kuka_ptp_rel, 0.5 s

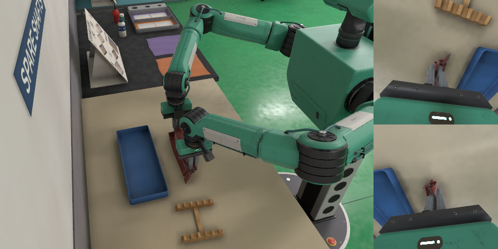R joints 102 29 -110 93 -78 72 -31, 621 -113 49, 0 6 -100, -100 -1 0, 5. L joints 103 26 -112 92 -76 70 -28, 619 90 51, 0 -8 -100, 100 1 0, 7. Torso joints 604. Base. Camera 845 779 847, -22 -73 -65, -96 28 0

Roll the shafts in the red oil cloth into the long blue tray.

R: PTP_REL {A1 -1.35, A2 -5.49, A3 3.38, A4 -17.76, A5 3.96, A6 4.87, A7 -12.10}
R: GRIP(3.4)
L: PTP_REL {A1 -1.59, A2 -5.31, A3 3.60, A4 -17.30, A5 4.06, A6 5.23, A7 -10.86}
L: GRIP(4.1)
